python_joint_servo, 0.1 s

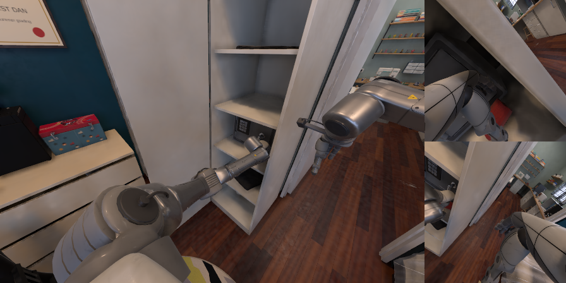R joints 98 30 -69 83 -115 86 -107, 649 78 1077, 0 0 -100, 100 0 0, 104, tips 9 -10 133, 25 112 135, 7 113 135, -11 113 131. L joints 44 26 -19 59 15 -43 15, 878 366 820, 31 14 -94, -95 7 -30, 92, tips 10 3 134, 25 -105 135, 6 -106 135, -11 -106 132. Torso joints 686. Camera 119 65 1409, 59 60 -54, 71 -70 0
right.servo_j([1.710, 0.516, -1.208, 1.445, -2.011, 1.501, -1.861])
right.gripper.move(0.104)
right.move_thumb(0.009, -0.010, 0.133)
right.move_index(0.025, 0.112, 0.135)
right.move_middle(0.007, 0.113, 0.135)
right.move_ring(-0.011, 0.113, 0.131)
left.servo_j([0.765, 0.453, -0.323, 1.022, 0.257, -0.755, 0.270])
left.gripper.move(0.092)
left.move_thumb(0.010, 0.003, 0.134)
left.move_index(0.025, -0.105, 0.135)
left.move_middle(0.006, -0.106, 0.135)
left.move_ring(-0.011, -0.106, 0.132)
torso.move(0.686)

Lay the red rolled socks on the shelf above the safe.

left.servo_j([0.794, 0.442, -0.334, 0.905, 0.275, -0.668, 0.245])
left.move_thumb(0.010, 0.003, 0.133)
left.move_index(0.025, -0.106, 0.135)
left.move_middle(0.006, -0.105, 0.136)
